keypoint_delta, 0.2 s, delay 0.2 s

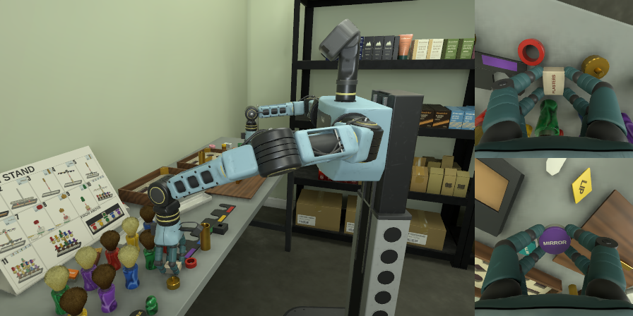R 65 474 1547, -1 100 0, 23 1 -97, 27, tips 19 -20 130, 19 23 130, -19 24 130, -19 -21 130. L -184 533 727, 0 100 0, -14 0 -99, 26, tips 19 21 130, 19 -22 131, -19 -21 131, -19 21 131. Base. Camera 553, 0 30 95, 100 1 0

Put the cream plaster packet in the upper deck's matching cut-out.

R439459428506501483498501512t500510497i500484495m500484495r500514495 L499487500503500515499500486t500491497i500516495m500516495r500485495
